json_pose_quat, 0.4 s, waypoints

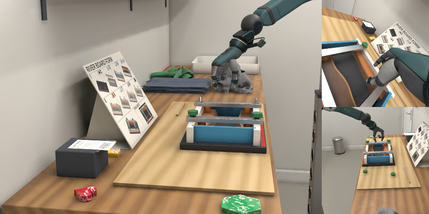R 428 -512 168, 9 4 -100, 45 -89 1, 27, tips 15 18 125, 15 76 125, 7 44 74. Base. Camera 1992 -430 462, -96 -19 -23, -19 98 -1
{"arm": {"position": [0.428, -0.512, 0.168], "rotation": [0.008, -0.972, -0.230, -0.048], "gripper": 0.027, "thumb": [0.015, 0.018, 0.125], "index": [0.015, 0.076, 0.125], "middle": [0.007, 0.044, 0.074]}, "base": [0.000, 0.000, 0.000]}

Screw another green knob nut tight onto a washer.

{"arm": {"position": [0.292, -0.573, 0.168], "rotation": [0.001, -0.989, -0.145, -0.026]}}
